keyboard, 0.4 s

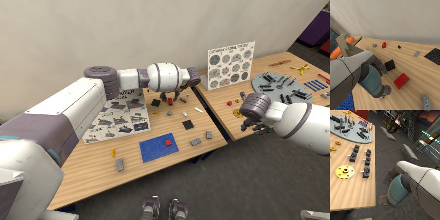R 470 587 286, 0 100 0, 99 0 -12, 43, tips 21 26 153, 30 89 154, 6 90 154. L 37 645 558, 0 100 -1, 99 0 -12, 43, tips 21 -26 153, 30 -90 155, 5 -90 155. Base. Camera 735, 0 81 58, 100 0 0

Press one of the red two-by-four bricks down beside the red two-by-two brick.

L> d3 f31 w38 q12
